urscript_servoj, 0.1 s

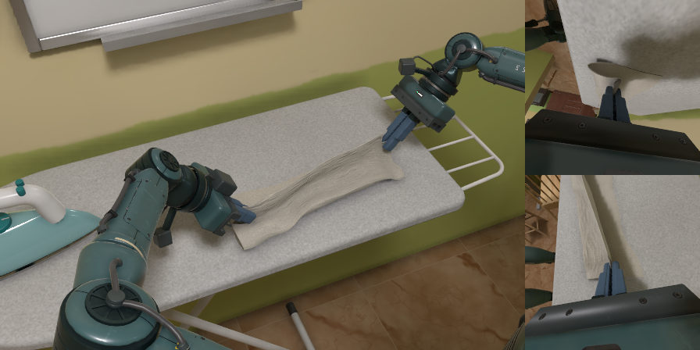R joints 88 27 -90 59 -53 72 -70, 590 -78 924, -5 64 -76, 100 8 0, 2. L joints -65 128 49 83 151 -58 100, 524 234 925, 5 -65 -76, 100 9 -1, 2. Torso joints 323. Camera -25 406 1621, 65 -24 -72, -36 -93 -2
servoj([1.5441, 0.4742, -1.5740, 1.0293, -0.9337, 1.2495, -1.2161]) # right
rq_move(249) # right
servoj([-1.1416, 2.2427, 0.8568, 1.4450, 2.6354, -1.0198, 1.7390]) # left
rq_move(250) # left
set_torso([0.323])

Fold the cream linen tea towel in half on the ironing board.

servoj([1.5369, 0.4612, -1.5730, 0.9985, -0.9387, 1.2456, -1.2298]) # right
rq_move(255) # right
servoj([-1.1513, 2.2493, 0.8566, 1.4343, 2.6336, -1.0166, 1.7297]) # left
rq_move(255) # left
